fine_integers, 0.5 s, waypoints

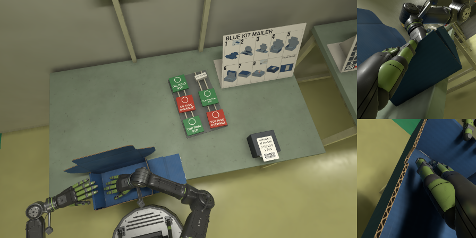R 357 -36 790, 1 -5 -100, 5 100 -5, 33, tips 55 104 74, 27 145 95, 6 158 96, -17 146 96, -40 123 85. L 361 148 814, 13 -67 -73, -11 72 -68, 24, tips 56 -104 75, 25 -134 107, 4 -152 103, -18 -139 104, -40 -123 85. Base. Camera 251 -264 1945, 33 -7 -94, -21 -98 0
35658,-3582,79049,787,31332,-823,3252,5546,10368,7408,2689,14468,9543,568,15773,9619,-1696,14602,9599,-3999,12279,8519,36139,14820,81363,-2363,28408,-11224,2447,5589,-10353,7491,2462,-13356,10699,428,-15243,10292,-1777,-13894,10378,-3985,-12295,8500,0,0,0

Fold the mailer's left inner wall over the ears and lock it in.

35377,-3521,78416,412,31423,-1876,1847,5554,10364,7409,2625,14250,9788,1206,14844,10706,-1864,14397,9832,-3990,12246,8513,34407,21654,78734,-2722,30192,-6612,2361,5594,-10430,7406,2630,-13360,10635,427,-15258,10273,-1778,-14419,9795,-3957,-12335,8457,-18,-26,-4
